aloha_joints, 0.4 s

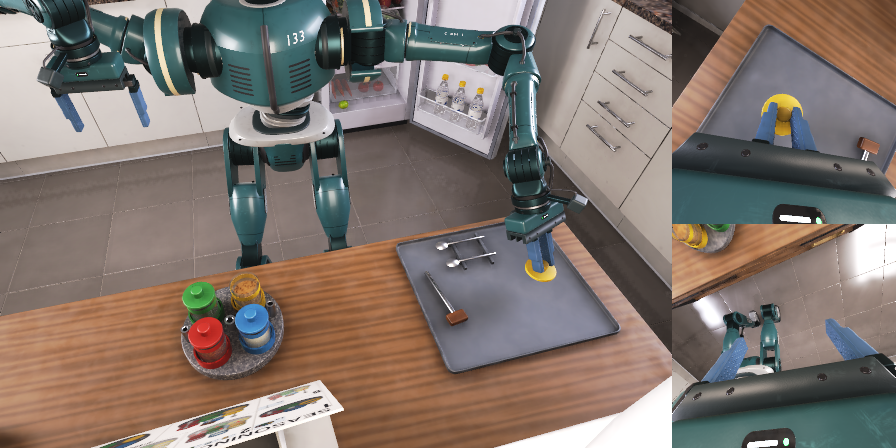R joints -3 120 33 123 -49 95 -135, 298 -291 329, 0 0 -100, 0 -100 0, 110. L joints 95 75 -111 91 64 -53 55, 533 515 82, 48 25 -84, 44 -90 -1, 20. Torso joints 360. Base. Camera 1024 58 785, -68 6 -73, 10 99 -2
[1.663, 1.303, -1.932, 1.587, 1.111, -0.921, 0.953, 0.18, -0.059, 2.098, 0.584, 2.149, -0.856, 1.654, -2.355, 1.00, 0.360, 0.000, 0.000, 0.000]

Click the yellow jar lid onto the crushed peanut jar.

[1.690, 1.229, -1.910, 1.780, 1.094, -1.020, 1.018, 0.00, -0.058, 2.097, 0.584, 2.150, -0.856, 1.654, -2.355, 1.00, 0.360, 0.000, 0.000, 0.000]
